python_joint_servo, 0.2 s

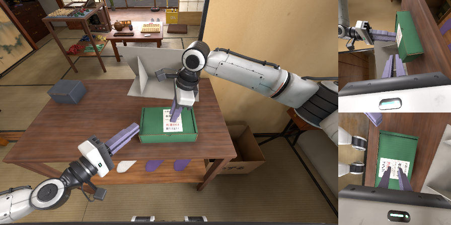R joints 77 21 -77 89 81 -86 -26, 485 -16 853, 3 21 -98, 100 3 4, 27. L joints 6 69 -59 135 115 30 20, 409 123 875, 80 -58 -15, -15 5 -99, 9. Torso joints 311. Base. Head 0 50. Camera 147 0 1276, 64 0 -77, 0 -100 0
right.servo_j([1.335, 0.365, -1.348, 1.558, 1.406, -1.500, -0.454])
right.gripper.move(0.027)
left.servo_j([0.104, 1.212, -1.023, 2.355, 2.012, 0.521, 0.357])
left.gripper.move(0.009)
torso.move(0.311)
base.move(0.000, 0.000, 0.000)
head.move(0.000, 0.872)

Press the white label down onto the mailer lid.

right.servo_j([1.309, 0.386, -1.357, 1.623, 1.388, -1.492, -0.412])
left.servo_j([0.056, 1.387, -0.924, 2.333, 1.713, 0.449, 0.790])
head.move(-0.003, 0.872)
